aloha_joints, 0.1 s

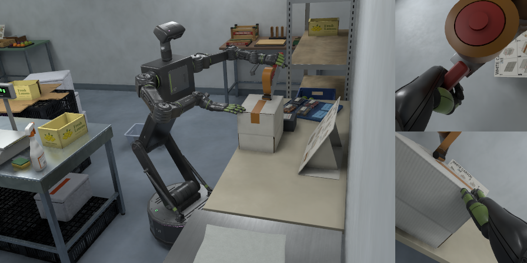R joints 77 30 -98 127 8 -76 88, 452 17 971, 42 17 -89, 83 34 45, 32, tips 56 104 74, 24 145 92, 5 156 98, -17 145 97, -40 123 85. L joints 84 83 -79 112 12 -27 30, 583 415 1180, 81 41 -41, -58 62 -53, 0, tips 10 -54 112, 21 -39 99, 6 -37 71, -9 -32 68, -19 -31 76. Torso joints 436. Base. Camera 1670 -1548 1845, -62 66 -42, 75 65 -9
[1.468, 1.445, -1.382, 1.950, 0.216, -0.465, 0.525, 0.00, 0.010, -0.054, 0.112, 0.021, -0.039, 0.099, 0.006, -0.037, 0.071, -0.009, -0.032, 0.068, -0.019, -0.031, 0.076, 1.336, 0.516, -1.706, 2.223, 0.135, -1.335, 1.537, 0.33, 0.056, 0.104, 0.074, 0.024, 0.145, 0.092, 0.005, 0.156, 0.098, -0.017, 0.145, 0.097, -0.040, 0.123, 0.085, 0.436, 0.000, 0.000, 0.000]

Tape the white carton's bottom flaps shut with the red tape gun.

[1.460, 1.448, -1.385, 1.940, 0.191, -0.448, 0.514, 0.00, 0.012, -0.069, 0.104, 0.021, -0.035, 0.097, 0.006, -0.037, 0.070, -0.009, -0.034, 0.066, -0.017, -0.032, 0.074, 1.336, 0.517, -1.704, 2.212, 0.164, -1.331, 1.536, 0.18, 0.056, 0.104, 0.074, 0.025, 0.143, 0.095, 0.002, 0.145, 0.109, -0.018, 0.144, 0.099, -0.040, 0.123, 0.085, 0.436, 0.000, 0.000, 0.000]
